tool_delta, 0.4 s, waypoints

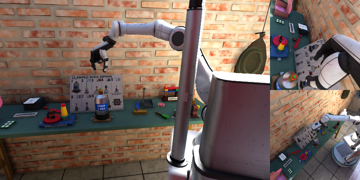R -239 216 1035, -5 100 4, -89 -6 45, 37, tips 21 26 177, 21 107 178, 9 62 106, -14 57 94, -30 55 84. Base. Camera 586, 0 33 94, 100 -1 0

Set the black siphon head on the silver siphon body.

R496502503501501500499t500500500i500500500m500500500r500500500l500500500 B581536500
